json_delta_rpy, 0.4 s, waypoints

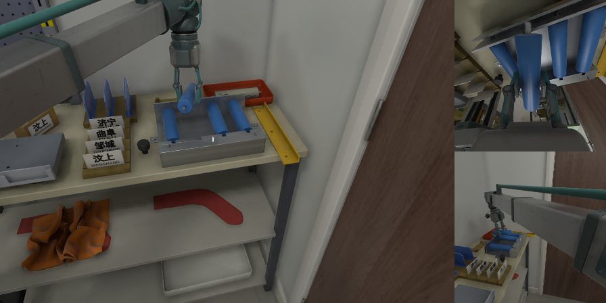R 631 618 112, -3 -20 -98, 97 -26 3, 34. Base. Camera 563 -89 522, 18 74 -65, 97 -23 1

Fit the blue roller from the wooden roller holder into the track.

{"arm": {"position": {"x": 7.1, "y": -29.3, "z": -26.8}, "rotation": {"roll": -1.7, "pitch": 2.1, "yaw": 14.7}, "grip": 0.28}, "base": {"forward": 0.0, "left": -0.1, "turn_left": 0.0}}
